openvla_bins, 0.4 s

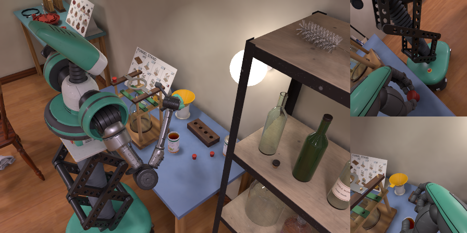R -37 -52 1493, -43 34 84, 68 -48 55, 24, tips 16 20 107, 17 74 108, 6 44 74, -10 40 66, -21 40 60. L -535 -48 2013, -1 76 65, -38 -61 70, 16, tips 15 -31 124, 24 -62 125, 6 -62 125, -10 -40 59, -21 -40 53. Base. Camera 2045, 1 -75 -66

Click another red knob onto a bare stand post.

128 128 128 128 128 128 64 128 128 128 128 128 128 128 128 128 128 128 128 128 128 128 132 108 109 128 125 126 3 127 132 131 129 125 129 128 126 130 128 128 128 127 127 126 128 128 128
